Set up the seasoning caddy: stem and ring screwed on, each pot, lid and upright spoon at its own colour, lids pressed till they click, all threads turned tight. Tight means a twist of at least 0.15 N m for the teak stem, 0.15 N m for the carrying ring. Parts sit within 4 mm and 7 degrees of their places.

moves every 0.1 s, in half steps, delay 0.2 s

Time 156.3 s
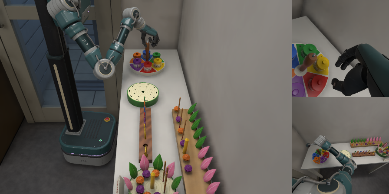C540 R506666558501600501595499530023t515529623i523566625m506567625r490540565l479539559e446664492

R508508398499508502500i500502500
R506506398499510502500
R503506397498510499500
R496508397498508499500
R492508398500508500500
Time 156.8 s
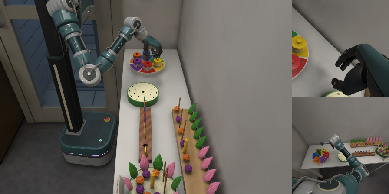C540 R509668533500600501597499522027t515526624i523568625m506568626r490540566l479539560e436661478

R489506399500510500500
R486506398498510499500
R481508399498508499500
R477508400499508502500
R476506402499510502500e433464466
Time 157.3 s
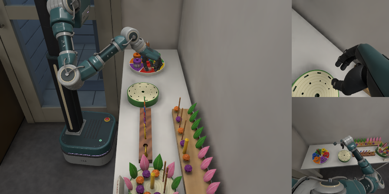C540 R507670502501600500599499514027t515526624i524568625m506568626r490540566l479539560e415652461

R474506401500510500500e435466473
R474508403498508499500
R477510412498508499500
R482512426500506500500
R485518450499504502500
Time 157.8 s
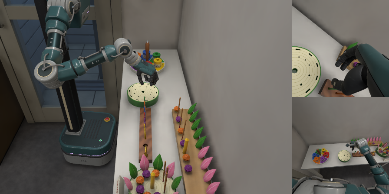C540 R501672478500600500600500506027t515526624i524568625m506568626r490540566l479539560e401644454

R491522473
R496516491498502499500
hold
hold
hold
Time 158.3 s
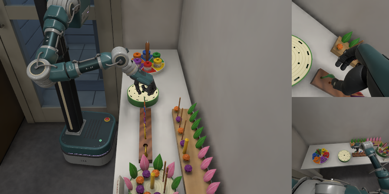C540 R499677468500600500600500503027t515526624i524568625m506568626r490540566l479539560e395642453

R503506503t500505500i500496500m500495500
R510516503
R508524502t500505500i500496500m500494500
R503528503t500504500i500496500m500494500
R498526501t499504500i500496500m500494500
R498520501t499504500i500495500m500494500
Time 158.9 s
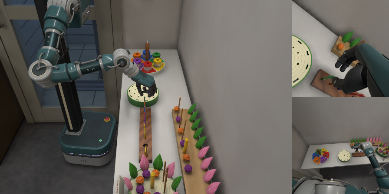C540 R501680468500600500600500503018t516531624i524565625m506563626r490540566l479539560e396643454

R499512502t500504500i500495500m500494500
R499504504t500505500i500495500m500494500
Rt500505500i500495500m500495499
Rt500505500i500495500
Rt500501499i500498500m500499499
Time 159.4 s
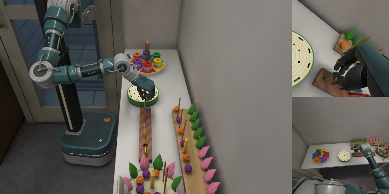C540 R501685468500600500600500503003t515537625i524557625m506553626r490540566l479539560e395645455

Rt501507497i499498499m500496498l500500499
Rt501513495i499496498m500493497r500500497l500500497
Rt502517494i498493497m499492496l501500497
Rm499492496r500500497
Rr500500497l501501498
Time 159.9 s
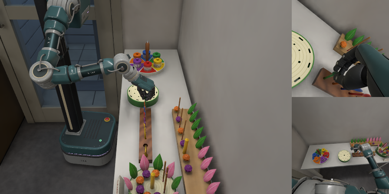C540 R501685468500600500600500503000t515539624i524555625m507552625r490540564l478539558e395645455

Rl501500498
Rr500500497l500500498
Rr500500497l500500498
R498496501
Rr500501498l500501498
hold
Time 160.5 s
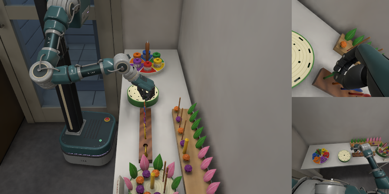C540 R501685468500600500600500503000t515539624i523555625m506551625r490540560l479540554e395645455

hold
R499488504t501515495r500501498l500501499
R499476504
R499460502
R499450502r499502499l500501499
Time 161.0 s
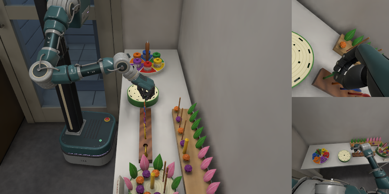C540 R501683468500600500600500503000t515539624i523555625m506551625r490541557l478541552e395645455

R498452501
R497464503
R498480501
R499492502
hold
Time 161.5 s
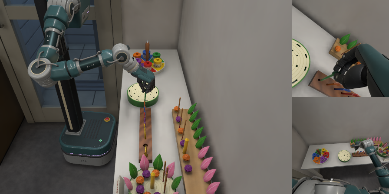C540 R500672468500600500600500503000t515540624i523555625m506552625r490543556l478542551e397640452

hold
R502498521
R504496545
R507492569
R509490584
R512490597501500498500
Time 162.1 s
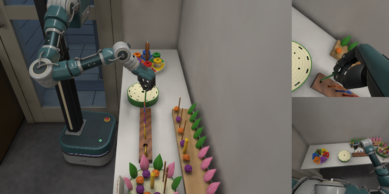C540 R501672474500600500600500503000t515540624i523555625m506552625r490543556l478542551e400642453

R511490605
R513490608
R513490608501500498500
R511490607
R511488607
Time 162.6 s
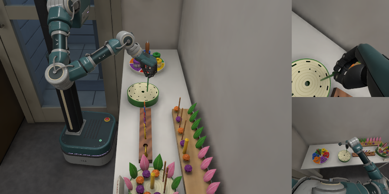C540 R504670497501600500600499503000t515540624i523555625m506552625r490543556l478542551e411649458

R513488608501500498500
R513490608t500514494i499492497m500494497
R511490607
R511490607
R513490608499500498500t500512496i498494497m499494497
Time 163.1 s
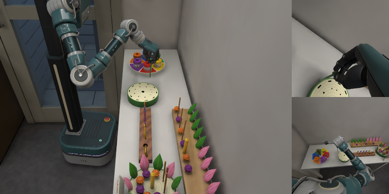C540 R508667528502600500600498503000t515540624i524555625m506552625r490543556l478542551e435661477

R513490606t500509497i499495498m499495498
R511490605
R511490607501500498500
R511490607
R511488607e554482574
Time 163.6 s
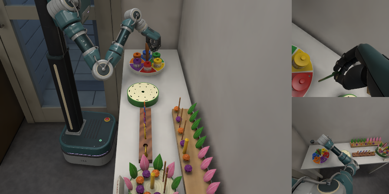C540 R511664556503600500600497503000t515539624i524555625m506552626r490543556l478542551e452664499

R511488607501500498500e564458554
R513490606t501510497i498495498m500494497e569442543
R513496606501500498500e566436544
R512504603t501512496i498494498m500493497e551448554
R508530590501500498500t501514495m499492496e521480556
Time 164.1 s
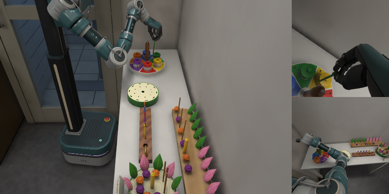C540 R515662585504600499600496503000t515539624i524555625m506552626r490543556l478542551e468653515

R505556570i499493497
R501566540
R501562513
R498546499t501512496i498495498m500493497
R499528498t501509497i498496499m500495497
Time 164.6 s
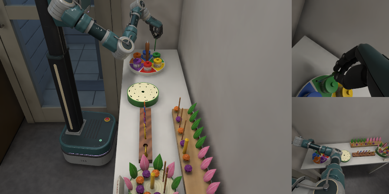C540 R516672603505600499600495503000t515540624i524554625m506552626r490543556l478542551e469652525

R498512499
R498504501i499495498m499494497
R498500501
hold
hold
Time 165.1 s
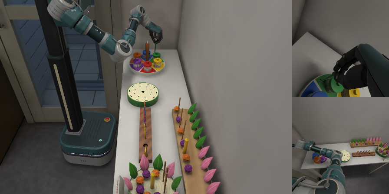C540 R516679602505600500600495503000t515539624i523555625m506552626r490543556l478542551e467655524

hold
hold
R498500499
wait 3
R505500497
R510500495
R509500496
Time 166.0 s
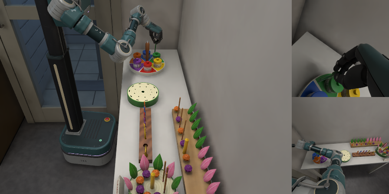C540 R516679602505600500600495503000t515539624i524555625m506552626r490543556l478542551e467655524

hold
hold
hold
hold
hold
hold
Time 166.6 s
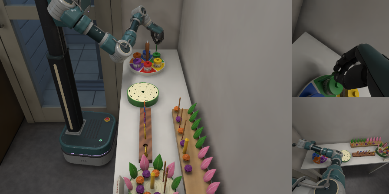C540 R518679601505600500600495503000t515539624i524555625m506552626r490543556l478542551e467655523

R497500503
R497502503
R498504501
R500504500
R500506500
R498506501
R498506501
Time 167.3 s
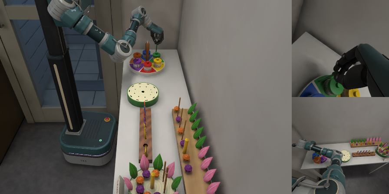C540 R518680602505600500600495503000t515539624i524555625m506552626r490543556l478542551e467655524

R498506501t501510497m500494497
R498500501t502512496i499494498m500493497
Rm500493496
hold
hold
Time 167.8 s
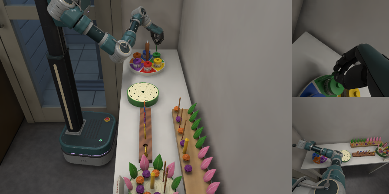C540 R518680602505600500600495503000t515540624i524555625m506552626r490543556l478542551e467655524

R498500501
hold
Rt501509497i498495498m499494497
R498496501
R498492501
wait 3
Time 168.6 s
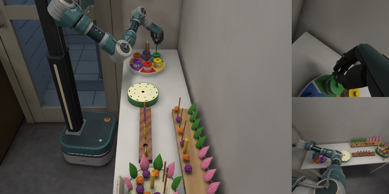C540 R518680602505600500600495503000t515539624i523555625m506552625r490543556l478542551e467655524

R504494514
R509490526
R508488529e514484523
R507490525e516480515
hold
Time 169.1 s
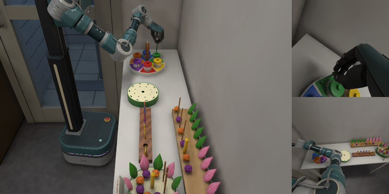C540 R519678605505600500600495503000t515539624i523555625m506552625r490543556l478542551e469653528

hold
R498500501
hold
R496500499499500498500
R485508481495500495500
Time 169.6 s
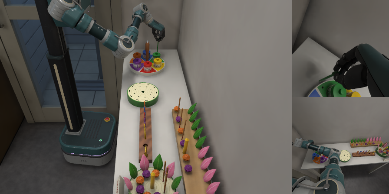C540 R520677607505600500600495503000t515539624i523555625m506552625r490543556l478542551e470652529

R474514466491500489500
R479510473
hold
R498500499
hold
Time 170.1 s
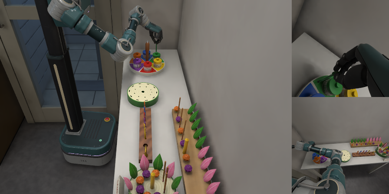C540 R517679602511599496599489503000t515539624i523555625m506552625r490543556l478542551e468654524

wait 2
R497500503
R497502503t500510497m500495498
R497506503
R499506502
R500506500
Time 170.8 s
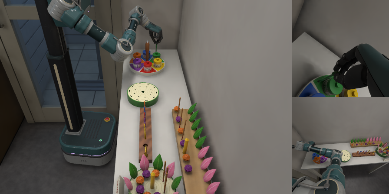C540 R517680602511599495599490503000t515539624i523555625m506552626r490543556l478542551e468654524

R498504499
R498506501
R498500501t501512496i499494498m499493496
hold
hold
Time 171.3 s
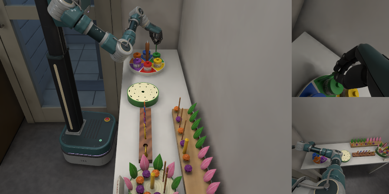C540 R517680602511599496599489503000t515539624i523555625m506552626r490543556l478542551e468654524

hold
hold
hold
R498496501t501509497i499495498m500494497
R498492501
hold
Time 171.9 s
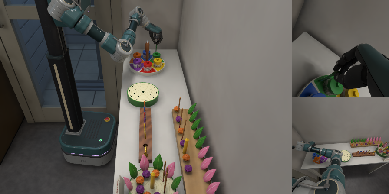C540 R517680602511599495599490503000t515540624i524555625m506552625r490543556l478542551e468654524

hold
hold
R500498500
R501498498
R501500498
R500502500
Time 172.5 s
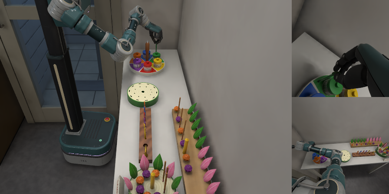C540 R517679602511599495599490503000t515539624i524555625m506552625r490543556l478542551e468654524

R499504502
R498504501
R498504501
R498506499
R498506499
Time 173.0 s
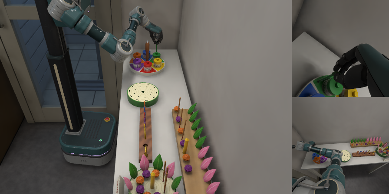C540 R517680602511599495599490503000t515539624i524555625m506552625r490543556l478542551e468654524

R498500501t501511496
Rt501512496i499495498m499493497
R499500502
hold
Ri498494498
hold
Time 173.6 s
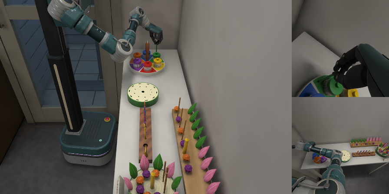C540 R518680602511599495599490503000t515540624i524555625m506552626r490543556l478542551e468654524

Rt501511496m500494497
R498498501t501509497i499495498
R498494501
R498492501
hold
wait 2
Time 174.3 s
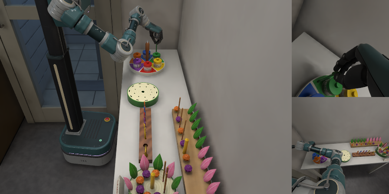C540 R517679602511599495599490503000t515539624i523555625m506552626r490543556l478542551e468654524

hold
R496500501
hold
R498504501
R498506501
R498506501
R498506499
R500506500
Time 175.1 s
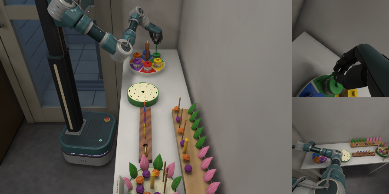C540 R517680602510599495599490503000t515539624i523555625m506552626r490543556l478542551e468654524

R499504502
R498504501
R497506503498500501500
R499508504497500503500
R498508506497500503500
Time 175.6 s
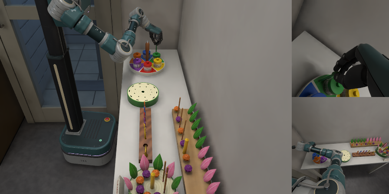C540 R517681602510599495599490503000t515539624i523555625m506552626r490543556l478542551e467655524

R499508504497500503500
R499508504
R499510502
R498512501
R498500501t501511496
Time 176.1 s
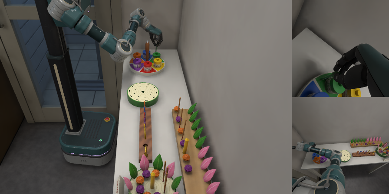C540 R517684602508599493600493504000t515539624i523555625m506552626r490543556l478542551e467655526

R498498499t501512496i499495498m499493496
hold
hold
Rm500494497
hold
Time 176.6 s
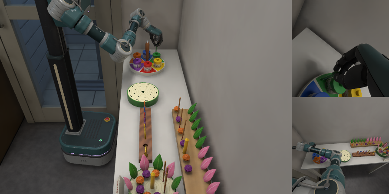C540 R517684602508599493600493504000t515539624i523555625m505551625r490543556l478542551e467655526

Rt501511496m500495497
Rt500505498i500498499m500497498
Rt500499500i500501500m499500500
Ri500501500m500501500
Rt500498500i500502500m500502500
Rt500498500i500502500m500502500
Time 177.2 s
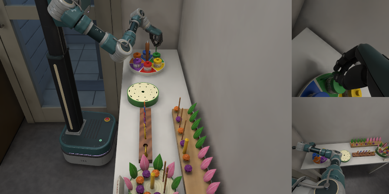C540 R517684602508599493600493504001t515538624i524556625m505553626r490543556l478542551e467655526

Rt500496500i500504500m500504500
Rt500491500i500509500m500511500r500498504l501498503
Rt500489500i500511500m500513500r500499504l501497504
Rt500492500i500507500m501510500r500498507l500499504
Rm501505500r500500504l500499502
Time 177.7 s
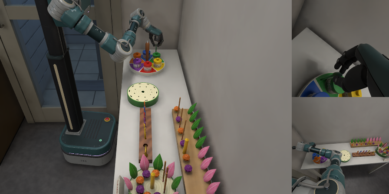C540 R517684602508599493600493504019t515530624i524565625m505563625r490542559l478540553e467655526

Rr500500504l500500502
Rr500500502
Rr500500502l501500502
Rr500500502
Rl500500502
Rr500499501l500500502
Rr500499501
